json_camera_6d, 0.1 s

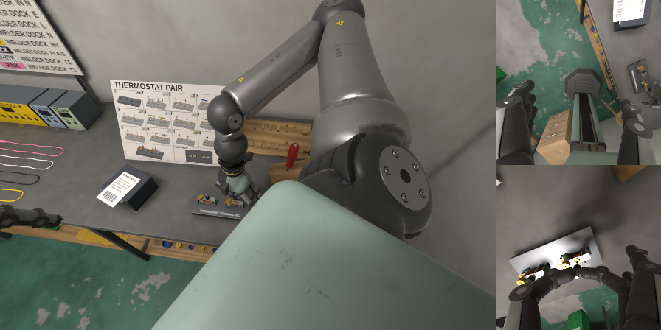R -37 103 630, 0 64 77, 90 33 -28, 7, tips 0 -14 129, 23 78 145, 0 10 130, -23 78 145. L -335 126 253, 0 61 79, 62 -62 48, 126, tips 0 76 145, 23 -74 147, 0 -74 147, -23 -74 147. Base. Head -52 52. Camera 638, 0 -61 -79
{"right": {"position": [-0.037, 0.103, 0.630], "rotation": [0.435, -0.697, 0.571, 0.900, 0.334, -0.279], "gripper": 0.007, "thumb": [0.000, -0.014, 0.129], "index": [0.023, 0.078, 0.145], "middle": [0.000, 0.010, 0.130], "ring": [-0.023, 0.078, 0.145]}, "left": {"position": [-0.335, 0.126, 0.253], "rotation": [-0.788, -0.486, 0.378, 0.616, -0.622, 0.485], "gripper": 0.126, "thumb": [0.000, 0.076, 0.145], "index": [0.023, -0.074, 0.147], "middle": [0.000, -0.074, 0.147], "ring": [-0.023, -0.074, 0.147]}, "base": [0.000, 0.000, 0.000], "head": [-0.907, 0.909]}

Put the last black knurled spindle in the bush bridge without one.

{"right": {"position": [-0.038, 0.104, 0.630], "rotation": [0.435, -0.692, 0.576, 0.901, 0.340, -0.271], "gripper": 0.000, "thumb": [0.000, -0.011, 0.127], "index": [0.023, 0.078, 0.145], "middle": [0.000, 0.004, 0.127], "ring": [-0.023, 0.078, 0.145]}, "left": {"position": [-0.335, 0.126, 0.253], "rotation": [-0.788, -0.486, 0.378, 0.616, -0.622, 0.484], "gripper": 0.126, "thumb": [0.000, 0.076, 0.145], "index": [0.023, -0.074, 0.147], "middle": [0.000, -0.074, 0.147], "ring": [-0.023, -0.074, 0.147]}, "base": [0.000, 0.000, 0.000], "head": [-0.907, 0.909]}
